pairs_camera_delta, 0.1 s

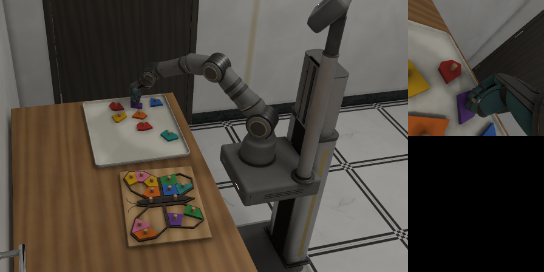R -293 -151 2266, -7 81 59, -62 -49 61, 5, tips 13 29 104, 20 46 105, 5 47 105. Base. Camera 2053, 6 -81 -59

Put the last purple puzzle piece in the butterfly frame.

position x=+1 y=-10 z=-7 grip=-5 thumb thumb_x=+1 thumb_y=+6 thumb_z=-2 index index_x=+0 index_y=-4 index_z=-1 middle middle_x=+0 middle_y=-3 middle_z=-1 | base forward=+0 left=+0 turn_left=+0.0
